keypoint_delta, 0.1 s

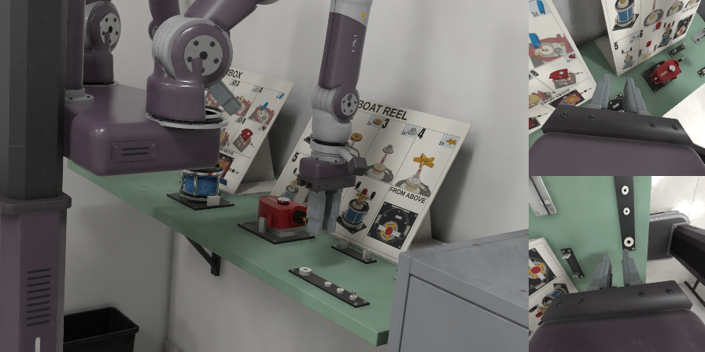R 137 421 1379, 0 100 2, -78 1 -62, 22. L -45 294 1811, 71 70 -5, -6 0 -100, 28. Base. Camera 511, 2 24 97, 100 -8 0

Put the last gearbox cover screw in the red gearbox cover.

R525502445502499497502500497 L500500499500499501500499501 B500500500
